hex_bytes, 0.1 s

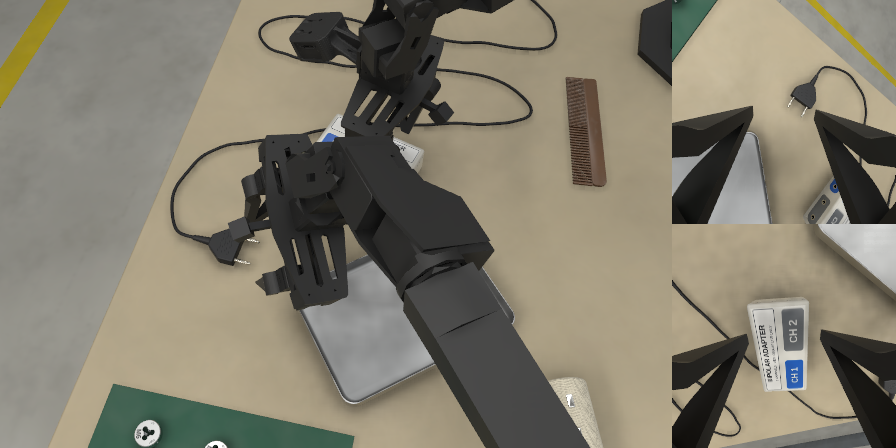R 53 547 425, -1 100 1, -50 0 -87, 66. L -81 523 279, -46 88 14, -23 -28 93, 56. Camera 611, -1 86 51, 100 2 0

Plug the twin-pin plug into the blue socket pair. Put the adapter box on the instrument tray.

8007FF80580080080000082F86888E7B285D99025A
